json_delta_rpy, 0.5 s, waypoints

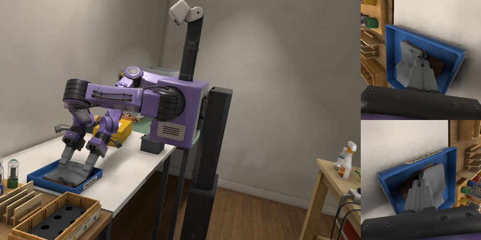R 358 187 47, 6 64 -76, 3 77 64, 4. L 467 182 48, -1 65 -76, -3 -76 -64, 4. Base. Camera -146 1205 554, 15 -96 -22, -97 -19 17

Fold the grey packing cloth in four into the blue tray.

{"right": {"position": {"x": -0.9, "y": -10.2, "z": -6.1}, "rotation": {"roll": 0.1, "pitch": 0.0, "yaw": 0.0}, "grip": 0.20}, "left": {"position": {"x": 0.3, "y": -9.8, "z": -5.0}, "rotation": {"roll": 0.1, "pitch": 0.0, "yaw": 0.0}, "grip": 0.20}}
